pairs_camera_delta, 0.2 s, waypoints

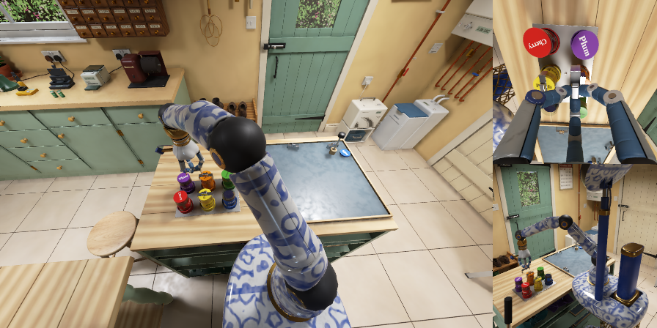R -219 16 713, 2 64 77, 37 -72 59, 10, tips 0 -13 146, 12 7 146, -11 7 146. Base. Head -4 50. Camera 743, 0 -64 -76

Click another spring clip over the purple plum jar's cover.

position x=-47 y=-1 z=+12 rotation rx=+0.5 ry=+0.9 rz=+1.9 grip=-10 thumb thumb_x=+0 thumb_y=+11 thumb_z=-5 index index_x=-11 index_y=-7 index_z=-6 middle middle_x=+10 middle_y=-7 middle_z=-6 | base forward=+0 left=+0 turn_left=+0.0
